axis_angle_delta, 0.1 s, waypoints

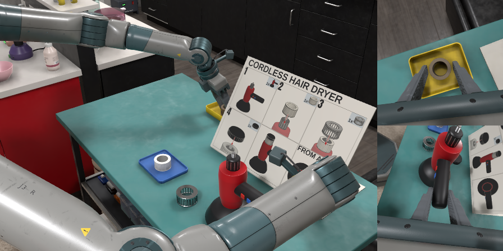R 701 -265 125, -4 64 -77, 93 30 20, 34. L 848 335 22, 40 5 -91, 13 -99 0, 61. Base. Camera 344 -876 770, 24 81 -53, 95 -30 -3

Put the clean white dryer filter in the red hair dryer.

right position: 0.0 -0.1 0.1; rotation: -0.11 -0.34 -0.93 0.8; gripper: 2.4
left position: -1.9 -0.5 4.4; rotation: 1.00 0.01 -0.01 0.5; gripper: 7.1
base: -0.1 0.0 0.0
